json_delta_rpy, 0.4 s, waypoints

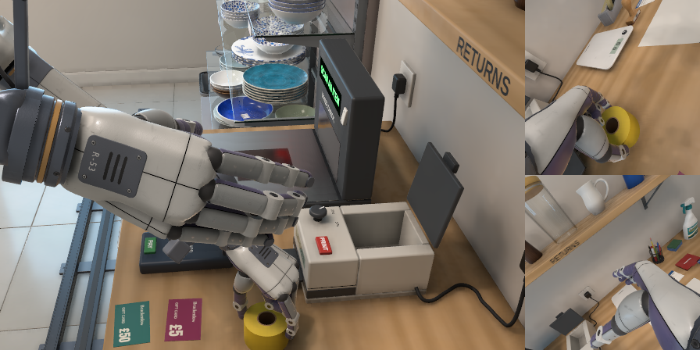R 485 -311 1333, 63 64 -43, 69 -72 -6, 96, tips 15 -12 123, 21 106 124, 4 106 125, -13 107 122, -28 104 102. L 530 -130 935, 0 0 -100, -83 56 0, 42, tips 15 -8 125, 15 -85 126, 6 -44 72, -10 -40 64, -21 -39 57. Camera 460 -711 1577, 9 83 -55, 99 -10 1

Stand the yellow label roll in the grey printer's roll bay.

{"right": {"position": {"x": 0.0, "y": 0.1, "z": 0.0}}, "left": {"position": {"x": 5.4, "y": 3.5, "z": 38.3}, "grip": 0.28, "thumb": {"thumb_x": 1.1, "thumb_y": -17.8, "thumb_z": -2.0}, "index": {"index_x": 2.0, "index_y": 17.8, "index_z": -2.0}, "middle": {"middle_x": 0.0, "middle_y": -0.1, "middle_z": -4.8}, "ring": {"ring_x": 0.1, "ring_y": 0.0, "ring_z": -4.7}, "little": {"little_x": 0.9, "little_y": -0.5, "little_z": -2.8}}}
